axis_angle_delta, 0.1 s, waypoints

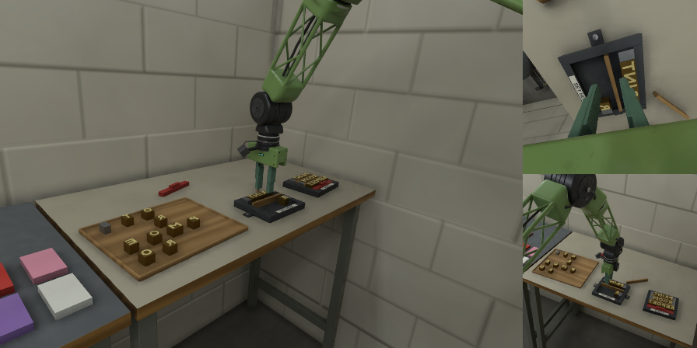R 946 -156 60, 0 -1 -100, 100 0 0, 33. Base. Camera 370 531 395, 62 -72 -30, -74 -67 8

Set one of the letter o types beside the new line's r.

position: 1.2 2.6 0.0; rotation: 0.56 0.83 0.02 0.5; gripper: 4.0
base: 0.0 0.0 0.0
